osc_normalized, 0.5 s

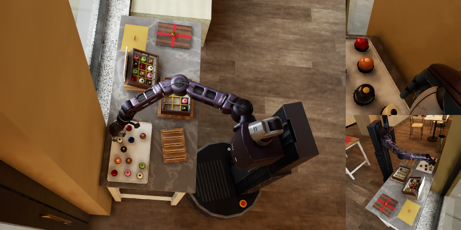R 636 -216 870, -9 23 -97, 94 34 -1, 21, tips 12 16 104, 13 63 105, 5 36 62, -8 34 55, -18 33 50. Base. Camera 610 319 2683, -14 -32 -94, -98 20 8

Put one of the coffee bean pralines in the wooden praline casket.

[-0.013, -0.001, 0.006, 0.000, 0.000, 0.000, 0.48, 0.000, 0.000, 0.000, 0.000, 0.000, 0.000, 0.000, 0.000, 0.000, 0.000, 0.000, 0.000, 0.000, 0.000, 0.000, 0.000, 0.000, 0.000]
